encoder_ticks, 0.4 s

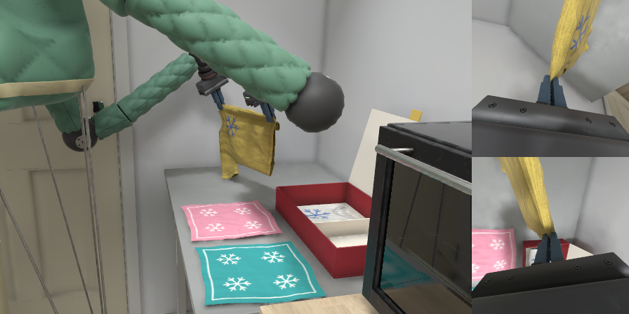R joints 47 38 -64 114 34 -91 -21, 746 -125 272, 44 -5 -90, 89 -10 44, 4. L joints 20 11 -16 112 10 -101 -76, 777 168 275, 44 -2 -90, -89 10 -44, 4. Torso joints 938. Base. Camera -240 -1070 506, 64 72 -26, 75 -66 1
2588,2483,1321,3345,2436,1014,1812,4,2273,2172,1861,3318,2157,895,1184,4,938,0,0,2048

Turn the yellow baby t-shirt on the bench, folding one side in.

2617,2486,1315,3327,2457,1092,1692,4,2238,2156,1891,3381,2112,887,1266,4,938,0,0,2048
